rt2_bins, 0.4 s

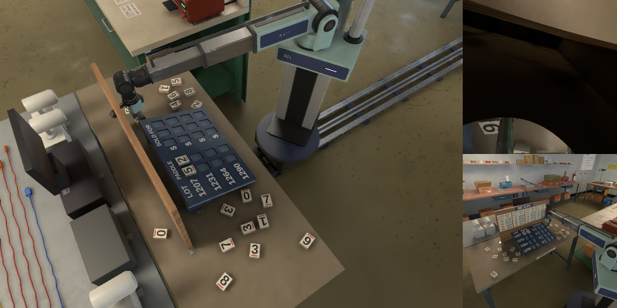R 686 -558 21, 0 1 -100, -26 -97 0, 48. Base. Camera 1271 192 1100, -47 -23 -85, -44 90 0

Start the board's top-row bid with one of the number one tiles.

0 128 128 135 128 128 128 160 128 128 128
